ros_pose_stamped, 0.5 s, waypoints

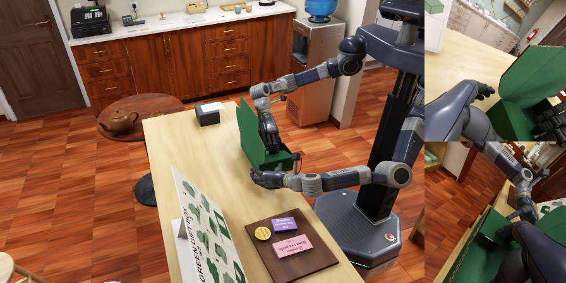R 546 -106 73, 1 4 -100, 15 99 4, 96, tips 15 -12 123, 21 104 125, 4 107 125, -12 107 122, -28 105 102. L 640 17 61, -28 -89 -37, -96 25 13, 96, tips 15 13 123, 21 -105 124, 4 -106 125, -12 -107 122, -28 -103 103. Base. Camera 1141 833 914, -26 -76 -60, -93 37 -7
right_pose: {position: {x: 0.5463, y: -0.1057, z: 0.0727}, orientation: {x: 0.075, y: 0.997, z: 0.020, w: 0.003}}
right_gripper: {position: 0.0960}
right_thumb: {thumb_x: 0.0147, thumb_y: -0.0116, thumb_z: 0.1225}
right_index: {index_x: 0.0211, index_y: 0.1039, index_z: 0.1248}
right_middle: {middle_x: 0.0039, middle_y: 0.1068, middle_z: 0.1254}
right_ring: {ring_x: -0.0124, ring_y: 0.1068, ring_z: 0.1215}
right_little: {little_x: -0.0277, little_y: 0.1046, little_z: 0.1019}
left_pose: {position: {x: 0.6399, y: 0.0170, z: 0.0612}, orientation: {x: 0.533, y: -0.632, z: 0.300, w: 0.476}}
left_gripper: {position: 0.0960}
left_thumb: {thumb_x: 0.0147, thumb_y: 0.0125, thumb_z: 0.1229}
left_index: {index_x: 0.0212, index_y: -0.1054, index_z: 0.1243}
left_middle: {middle_x: 0.0045, middle_y: -0.1061, middle_z: 0.1250}
left_ring: {ring_x: -0.0124, ring_y: -0.1067, ring_z: 0.1216}
left_little: {little_x: -0.0275, little_y: -0.1028, little_z: 0.1031}
base: {forward: 0.0000, left: 0.0000, turn_left: 0.000}

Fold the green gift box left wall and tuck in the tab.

right_pose: {position: {x: 0.5464, y: -0.1061, z: 0.0720}, orientation: {x: 0.075, y: 0.997, z: 0.018, w: 0.003}}
right_thumb: {thumb_x: 0.0152, thumb_y: -0.0110, thumb_z: 0.1229}
right_index: {index_x: 0.0211, index_y: 0.1055, index_z: 0.1242}
right_middle: {middle_x: 0.0039, middle_y: 0.1047, middle_z: 0.1252}
right_ring: {ring_x: -0.0125, ring_y: 0.1069, ring_z: 0.1213}
right_little: {little_x: -0.0277, little_y: 0.1050, little_z: 0.1024}
left_pose: {position: {x: 0.6391, y: 0.0123, z: 0.0530}, orientation: {x: 0.530, y: -0.637, z: 0.309, w: 0.467}}
left_thumb: {thumb_x: 0.0141, thumb_y: 0.0131, thumb_z: 0.1224}
left_index: {index_x: 0.0211, index_y: -0.1053, index_z: 0.1245}
left_middle: {middle_x: 0.0037, middle_y: -0.1067, middle_z: 0.1256}
left_ring: {ring_x: -0.0125, ring_y: -0.1069, ring_z: 0.1215}
left_little: {little_x: -0.0278, little_y: -0.1033, little_z: 0.1027}
